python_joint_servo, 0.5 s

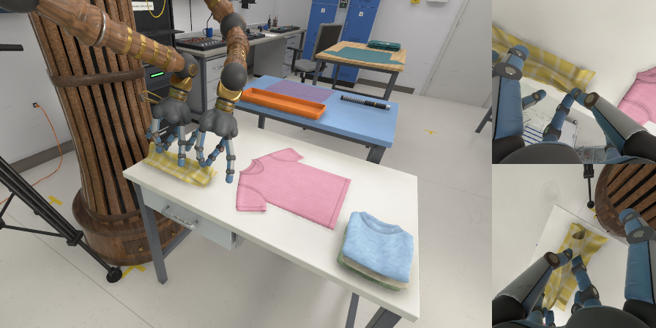R joints -1 61 -118 87 62 -86 7, 433 54 760, 3 -39 -92, -8 92 -39, 0, tips 0 -13 183, 116 0 177, 3 3 180, -116 0 177. L joints 64 40 -104 92 56 -67 -51, 588 137 758, 4 -38 -92, -8 92 -38, 0, tips 0 5 181, 115 0 177, 0 -12 180, -115 0 177. Torso joints 478. Base. Camera 1191 -205 1231, -63 53 -57, 61 79 6
right.servo_j([-0.016, 1.071, -2.067, 1.515, 1.086, -1.504, 0.116])
right.gripper.move(0.000)
right.move_thumb(0.000, -0.013, 0.183)
right.move_index(0.116, 0.000, 0.177)
right.move_middle(0.003, 0.003, 0.180)
right.move_ring(-0.116, 0.000, 0.177)
left.servo_j([1.115, 0.695, -1.816, 1.608, 0.976, -1.178, -0.890])
left.gripper.move(0.000)
left.move_thumb(0.000, 0.005, 0.181)
left.move_index(0.115, 0.000, 0.177)
left.move_middle(0.000, -0.012, 0.180)
left.move_ring(-0.115, 0.000, 0.177)
torso.move(0.478)
base.move(0.000, 0.000, 0.000)

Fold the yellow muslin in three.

right.servo_j([-0.139, 1.033, -2.041, 1.371, 1.109, -1.547, 0.100])
right.move_thumb(0.000, 0.024, 0.158)
right.move_middle(0.000, -0.039, 0.149)
right.move_ring(-0.115, 0.000, 0.178)
left.servo_j([1.201, 0.667, -1.836, 1.551, 1.077, -1.112, -1.042])
left.move_thumb(0.000, -0.025, 0.160)
left.move_index(0.116, 0.000, 0.177)
left.move_middle(0.000, 0.028, 0.149)
